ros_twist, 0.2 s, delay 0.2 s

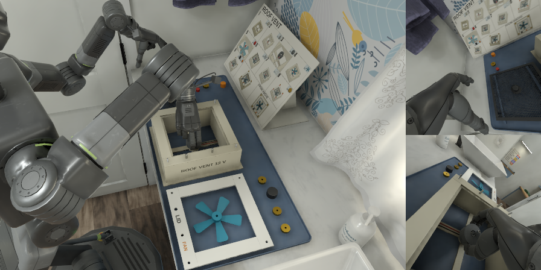R 446 -65 45, 0 0 -100, -46 -89 0, 43, tips 15 18 124, 23 76 125, 6 75 125, -10 43 56, -22 42 51. L 503 272 148, 0 0 -100, -100 0 0, 96, tips 15 12 123, 24 -105 124, 6 -106 125, -10 -40 66, -22 -39 60. Base. Camera 38 -630 822, 42 53 -74, 80 -61 2

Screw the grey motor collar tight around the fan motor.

right_twist: {linear: {x: 0.000, y: 0.000, z: 0.000}, angular: {x: 0.00, y: 0.00, z: 0.00}}
right_gripper: {position: 0.052}
right_thumb: {thumb_x: -0.001, thumb_y: -0.021, thumb_z: 0.000}
right_index: {index_x: 0.001, index_y: 0.019, index_z: 0.000}
right_middle: {middle_x: -0.001, middle_y: 0.022, middle_z: 0.001}
right_ring: {ring_x: 0.000, ring_y: 0.000, ring_z: 0.000}
right_little: {little_x: 0.000, little_y: 0.000, little_z: 0.000}
left_twist: {linear: {x: 0.000, y: 0.000, z: 0.000}, angular: {x: 0.00, y: 0.00, z: 0.00}}
left_gripper: {position: 0.096}
left_thumb: {thumb_x: 0.000, thumb_y: 0.000, thumb_z: 0.000}
left_index: {index_x: 0.000, index_y: 0.000, index_z: 0.000}
left_middle: {middle_x: 0.000, middle_y: 0.000, middle_z: 0.000}
left_ring: {ring_x: 0.000, ring_y: 0.000, ring_z: 0.000}
left_little: {little_x: 0.000, little_y: 0.000, little_z: 0.000}
cmd_vel: {linear: {x: 0.000, y: 0.000}, angular: {z: 0.00}}
